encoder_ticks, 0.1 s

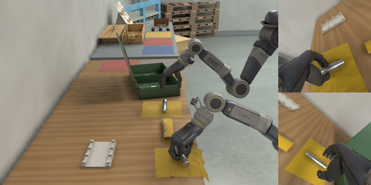R joints -23 42 16 92 -15 -95 1, 575 -116 952, -1 0 -100, 100 0 -1, 50, tips 15 14 124, 21 79 126, 4 79 125, -12 80 122, -28 81 109. L joints 52 37 -49 92 15 -81 23, 551 345 870, 0 0 -100, -94 -34 0, 20, tips 14 -29 124, 25 -63 126, 8 -65 125, -10 -42 56, -22 -42 51. Torso joints 564. Base. Camera 621 1350 1542, 7 -92 -38, -100 -6 -4
1783,2521,2234,3096,1876,971,2060,50,15,14,124,21,79,126,4,79,125,-12,80,122,-28,81,109,2635,2467,1488,3097,2220,1130,2306,20,14,-29,124,25,-63,126,8,-65,125,-10,-42,56,-22,-42,51,564,0,0,2048

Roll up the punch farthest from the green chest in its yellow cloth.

1783,2520,2234,3096,1876,971,2060,50,15,15,124,21,79,126,4,79,125,-12,80,122,-27,81,109,2636,2468,1489,3099,2223,1128,2303,5,19,-63,110,21,-44,119,6,-49,118,-10,-43,56,-21,-42,51,564,0,0,2048
